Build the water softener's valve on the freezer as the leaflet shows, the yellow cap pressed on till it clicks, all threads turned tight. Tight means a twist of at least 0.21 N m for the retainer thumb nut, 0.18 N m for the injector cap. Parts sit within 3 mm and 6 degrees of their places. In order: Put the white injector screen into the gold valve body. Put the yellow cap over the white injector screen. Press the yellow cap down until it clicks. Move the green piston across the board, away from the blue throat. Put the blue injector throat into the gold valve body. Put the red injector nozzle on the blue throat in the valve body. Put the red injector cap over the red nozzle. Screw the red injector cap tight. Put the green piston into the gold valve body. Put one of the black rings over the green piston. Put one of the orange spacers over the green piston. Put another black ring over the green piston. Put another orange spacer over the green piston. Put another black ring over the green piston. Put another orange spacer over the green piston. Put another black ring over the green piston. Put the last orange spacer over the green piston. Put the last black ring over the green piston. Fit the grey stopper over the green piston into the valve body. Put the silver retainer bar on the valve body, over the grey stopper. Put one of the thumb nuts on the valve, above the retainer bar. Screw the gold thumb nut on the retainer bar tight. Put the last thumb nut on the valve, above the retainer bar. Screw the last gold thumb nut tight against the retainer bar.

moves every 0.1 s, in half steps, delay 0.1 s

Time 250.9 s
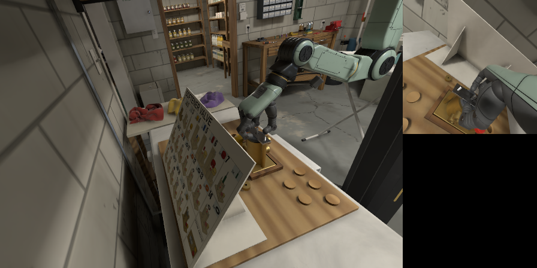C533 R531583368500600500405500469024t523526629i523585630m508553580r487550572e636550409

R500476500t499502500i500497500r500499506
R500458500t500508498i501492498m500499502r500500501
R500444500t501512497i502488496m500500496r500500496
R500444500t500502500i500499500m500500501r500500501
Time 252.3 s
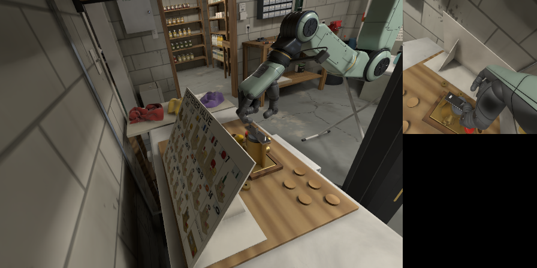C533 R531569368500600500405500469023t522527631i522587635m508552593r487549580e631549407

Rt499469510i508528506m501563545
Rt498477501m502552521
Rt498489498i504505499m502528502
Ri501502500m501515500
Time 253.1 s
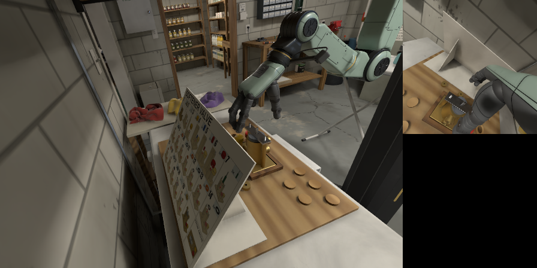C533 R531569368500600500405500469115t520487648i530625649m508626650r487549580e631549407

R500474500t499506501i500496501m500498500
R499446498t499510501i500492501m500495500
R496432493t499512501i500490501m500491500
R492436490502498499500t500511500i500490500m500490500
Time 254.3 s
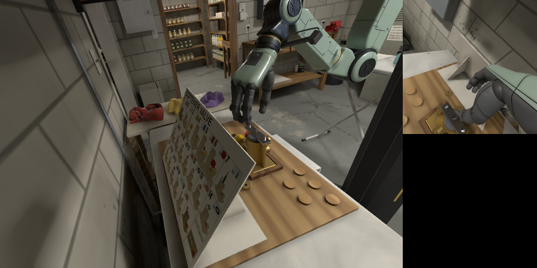C533 R526560360500600500424500436054t519520649i530593650m508595650r487549580e617547403

R487536479498466501500t500508500i500494500m500490500
R486536477498464501500t500502500i500495500m500495500
R483536476499464503500t500503500m500497500
R484536478500464500500t500504499i500495499m500498499r500500499
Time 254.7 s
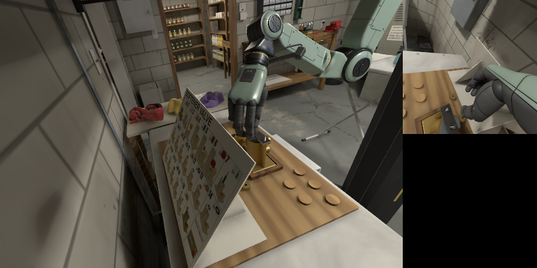C533 R523568355500600499444499417037t519528649i530584650m508584650r487549580e612546403

R484536478500464500500t500501500i500499500m500499500
R484536478498466501500
R486536477498466501500t500499500
R484536478498464501500r500500501
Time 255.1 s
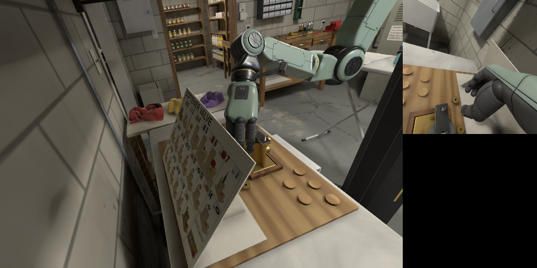C533 R519576350500600499469499405034t519530649i530582650m508583650r487549579e605544401

R484536478498464501500
R484536478498466501500
R487534479500468500500
R489530481500470500500
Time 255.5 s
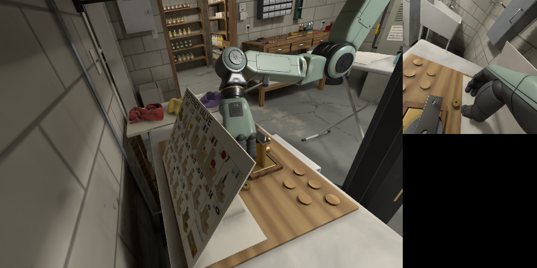C533 R515585345500600498497498400034t519530648i530583650m508583650r487549580e595540398

R490524484498476501500
R492520490498482501500
R496528495
R499534498501498502500
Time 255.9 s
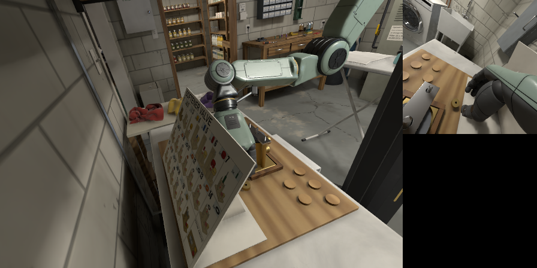C533 R513590342501600498514497401034t519530648i530583650m508583650r487549580e587535395

R500524500
hold
hold
hold
hold
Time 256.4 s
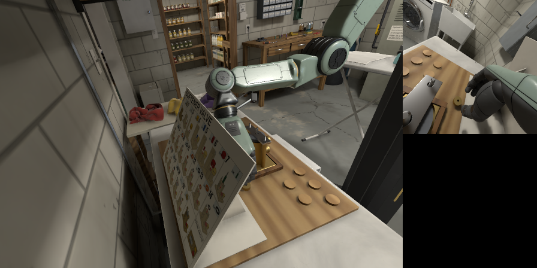C533 R513595342500600498514498401034t519530648i530583650m508583650r487549580e587535395

R506516498
R511532496499500498500
R514542497
R510542499
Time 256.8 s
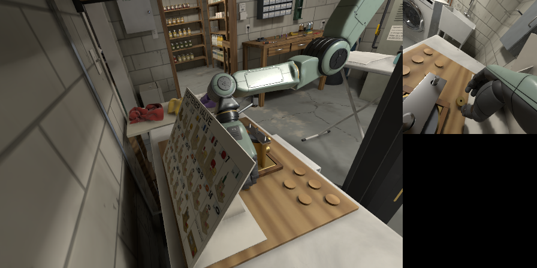C533 R515599341501600498514498401034t519530648i530583650m508583650r487549580e587535395

R508538499
R504528501t500501500i500497499m500498500
R503518501t500504500i500493499m500495500
hold
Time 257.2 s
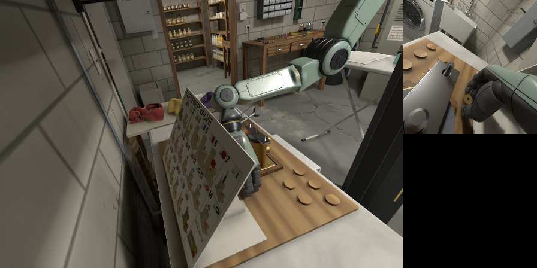C533 R517607341501600498514498401032t519530648i530581650m508582650r487549580e588536395

Rt500504500m500495500
R500502500t500504500i500496500m500495500
Rm500495500
Rt500504500i500497500m500495500
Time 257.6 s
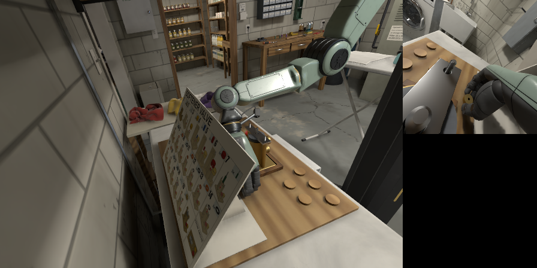C533 R516607341501600498514498401022t520534649i530575650m508576650r487549580e588536395

Rt500501500i500501500m500499500
Rt500505499i500499500m500498499r500500499
Rt500510498i500497499m500496498r500500496
Rt501514496i499494498m500494497
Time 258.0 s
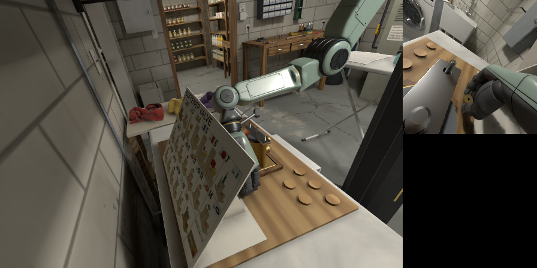C533 R516607341501600498514498401021t520534649i530574650m508575650r487549580e588536395

R500500500r500500496
R499494498i499495499m500493498r500500497
R500470500r500500497
R503446501m499492497r500500497
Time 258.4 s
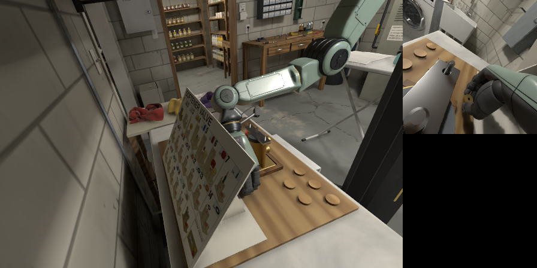C533 R516606341501600498514498401018t520536648i530573650m508575650r487549575e588536395

R506430506i499494498r500501497
R510424509500502500500
R510438511499514498500t500512497r500501497
R513456513499526498500
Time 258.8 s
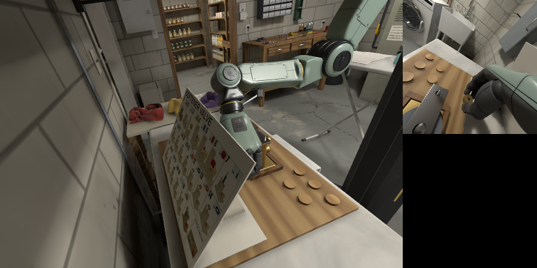C533 R518591343500600497512498401018t520536648i530573650m507574650r487550571e591537396

R519458517500530500500m500493497r500501497
R522454522500534500500
R526450525499536498500
R527448524499536498500
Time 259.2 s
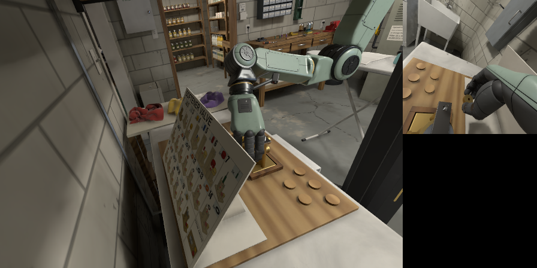C533 R522581347500600497487497401018t520536648i530573649m508574650r487551568e601542400

R528450526500536500500
R528450526502534499500
R526448525502534499500
R526450525500534500500
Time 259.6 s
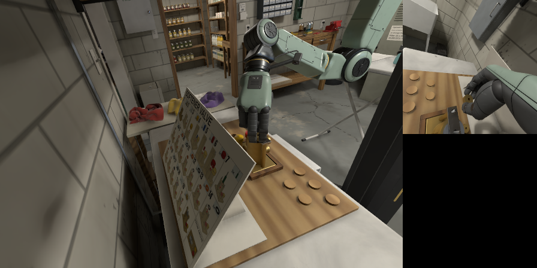C533 R528569353499600497460497408018t520536648i530573649m508574650r487551568e612546403

R522464520500534500500
R516478516501530497500
R513500513501520497500
R512524511502510499500
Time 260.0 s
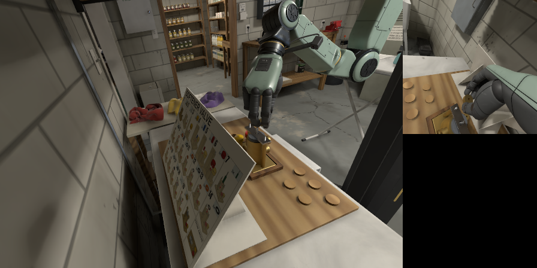C533 R533562357499600497439497421018t520536648i530573649m508574650r487551568e619548404

R509540507
R505544502500500500500
R500528500
R500510500
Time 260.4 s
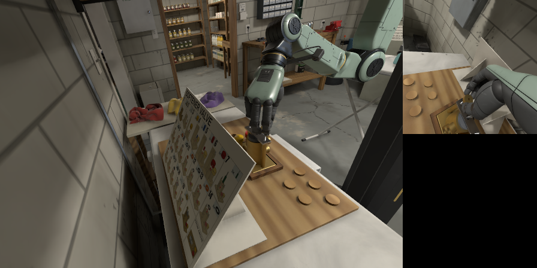C533 R534570359499600498437498423018t520536648i530573649m508574650r487551568e626549406

hold
hold
hold
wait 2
R499508498
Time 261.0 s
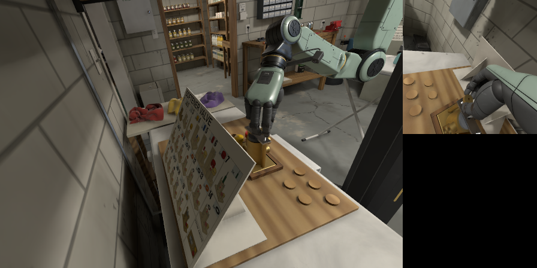C533 R534571359499600498437498423018t520536648i530573649m508574650r487551568e626549406

R501518497501500502500
R501524497
R502522499
R501514502
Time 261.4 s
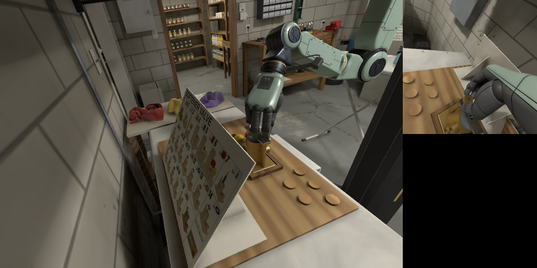C533 R534575358498600498437497422018t520536648i530573649m508574650r487551568e628549406

R500504500
R500502500
hold
R500502500500504500500
R500502500500528500500
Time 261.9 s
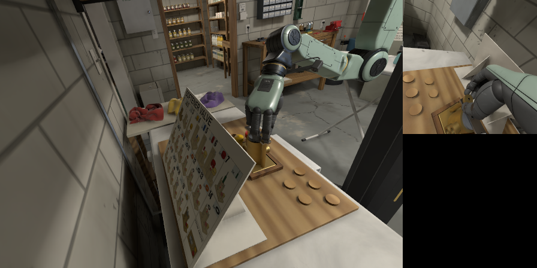C533 R534576358498600498437497422018t520536648i530573649m508574650r487551568e628549407

R500500500500552500500
R500500500500562500500
R500500500500562500500
R500500500500558500500t501510498i500496499m500494498r500501499
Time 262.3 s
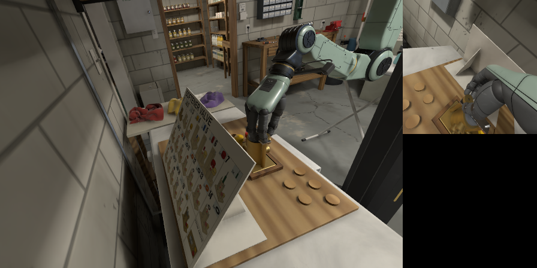C533 R534576358498600499415497447018t519536648i530572649m508574650r487551568e634550408

R500500500501538502500t500504499i500499499m500498499r500501500
Rt501500500i500501500m500501500r500499500
Rt500499500r500499501
Ri500501500
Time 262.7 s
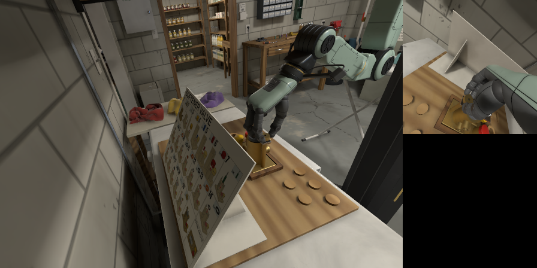C533 R534575358497600499404497473020t519535649i531573649m508576650r487551568e635550408

Rt500499500i500501500m500501500
Rt500497500i500503500m500502500
Rt501494500i500507501m500507500r500499503
Rt501495500m500505500r500499506
Rt501498500r500498507
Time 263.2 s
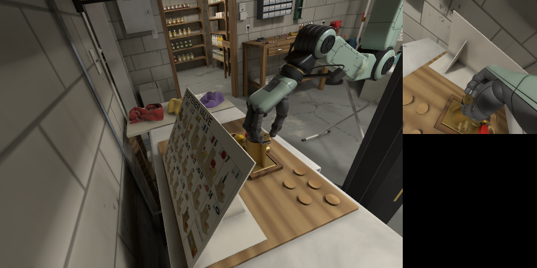C533 R534576358497600500404497473030t519530649i531579650m508580650r487550570e635550408

Rt500501500i500502500r500499507
Rr500499505
Rr500500504
hold
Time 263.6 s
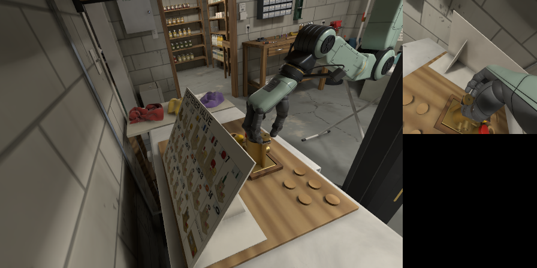C533 R534576358497600500404497473032t519530649i531582650m508582650r487548578e635550408

hold
R491498499501496496500
R483498493500494494500
R479498476501496496500
R478500461
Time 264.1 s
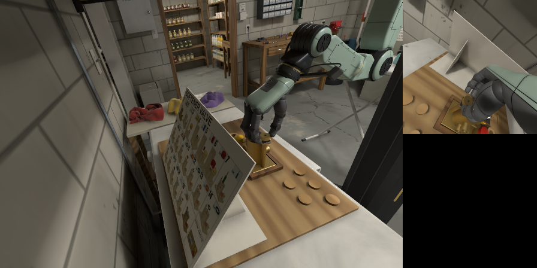C533 R533575357499600500404499470034t519529649i531582650m508582650r487548580e632549406

R462498469
R448500490t501509499
R455500524t499511499
R476500548t496508499
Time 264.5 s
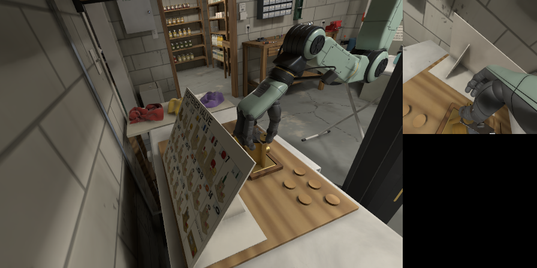C533 R526575351501600500405501470036t524526649i531582650m508582650r487548580e624548402

R509500550t494504499
R538500538t496499500
R549500506t499495501
R542500475t501493501
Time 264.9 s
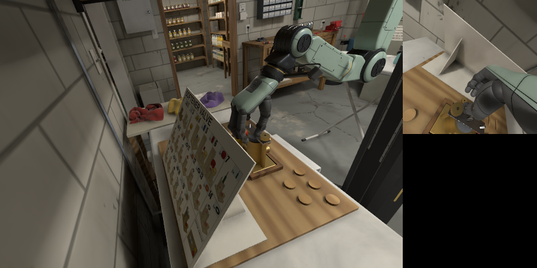C533 R526575361500600500405500470026t518537648i531582650m508582650r487548580e627549405

R518502454t504492501
R490500446t508497501
R464500462t509503500
R447500489t506509499
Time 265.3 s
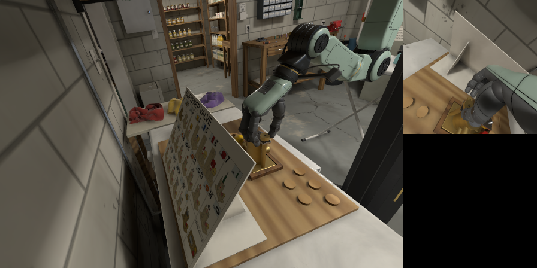C533 R531575354500600500405500470042t517521649i531582650m508582650r487548580e629549404

R455498522t502511499
R475498545t497510499
R509500550t494505499
R536500538t493500500
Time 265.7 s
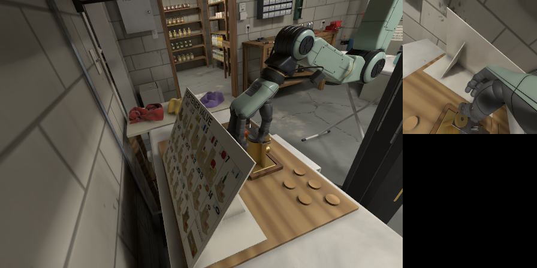C533 R523575356501600500405500470029t527534648i531582650m508582650r487548580e623548403

R549502506t494494501
R545504476t497490502
R522504454t502488503
R496504444t509489503
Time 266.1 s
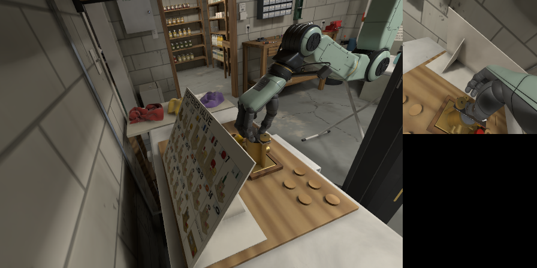C533 R530575359500600500405500470025t510537646i531582650m508582650r487548580e631549406

R466504457t514498502
R446502485t512507500
R452500521t505511499
R474498547t499512498
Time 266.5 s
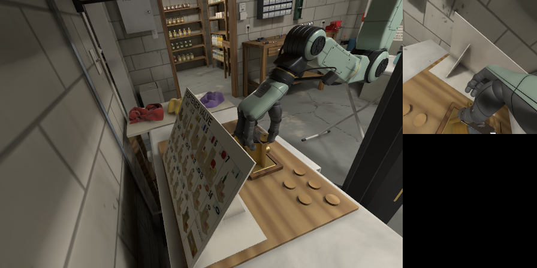C533 R526576351501600500405501470042t524520650i531582650m508582650r487548580e624549402

R508498552t494508499
R537500540t492501500
R549502508t492495501
R547502475t495488502
